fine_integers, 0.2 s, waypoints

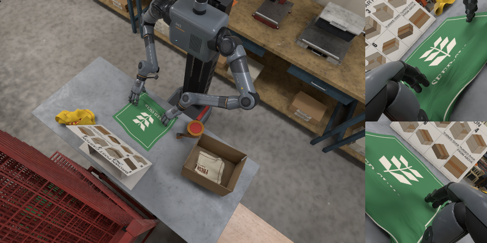R 409 -164 18, 12 3 -99, 98 13 12, 96, tips 16 -18 119, 29 106 124, 6 107 125, -18 107 121. L 415 93 20, 8 -3 -100, -92 39 -9, 69, tips 16 -5 124, 27 -90 125, 6 -89 125, -16 -90 121. Base. Camera 907 447 1299, -37 -19 -91, -58 81 7
40878,-16426,1797,20252,23041,1509,9600,1594,-1785,11887,2902,10565,12361,560,10658,12475,-1802,10737,12122,41505,9280,2006,-17037,25789,-1088,6860,1616,-451,12352,2750,-8989,12486,560,-8931,12491,-1647,-9012,12085,0,0,0

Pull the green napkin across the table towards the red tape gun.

40208,-16650,1479,20219,22979,1657,9600,1612,-1750,11888,2864,10589,12356,560,10678,12472,-1847,10727,12128,40790,9492,1587,-16994,25729,-1225,7015,1728,-319,12358,2764,-9015,12512,560,-9004,12490,-1641,-9046,12081,-15,0,3
